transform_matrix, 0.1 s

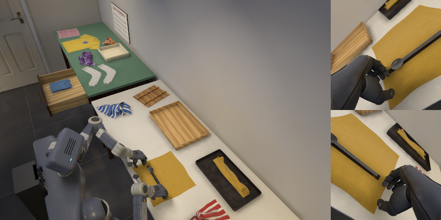R 429 -132 857, 0 0 -100, 100 6 0, 32, tips 15 23 124, 21 70 125, 4 70 125, -12 70 122, -27 73 109. L 434 120 858, 1 0 -100, -100 6 -1, 31, tips 15 -24 125, 21 -70 126, 4 -70 126, -12 -70 122, -28 -73 110. Base. Camera 108 -763 2159, 38 65 -66, 86 -50 0
right matrix: -0.055 0.998 0.003 0.429 0.998 0.055 -0.001 -0.132 -0.001 0.003 -1.000 0.857; gripper: 0.032; thumb: 0.015 0.023 0.124; index: 0.021 0.070 0.125; middle: 0.004 0.070 0.125; ring: -0.012 0.070 0.122; little: -0.027 0.073 0.109
left matrix: -0.056 -0.998 0.006 0.434 -0.998 0.056 0.003 0.120 -0.003 -0.006 -1.000 0.858; gripper: 0.031; thumb: 0.015 -0.024 0.125; index: 0.021 -0.070 0.126; middle: 0.004 -0.070 0.126; ring: -0.012 -0.070 0.122; little: -0.028 -0.073 0.110
base: 0.000 0.000 0.000

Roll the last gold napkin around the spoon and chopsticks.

right matrix: -0.055 0.998 0.004 0.427 0.998 0.055 0.000 -0.132 -0.001 0.004 -1.000 0.853; middle: 0.005 0.071 0.125; little: -0.027 0.072 0.109
left matrix: -0.056 -0.998 0.013 0.431 -0.998 0.056 0.000 0.124 0.000 -0.013 -1.000 0.853
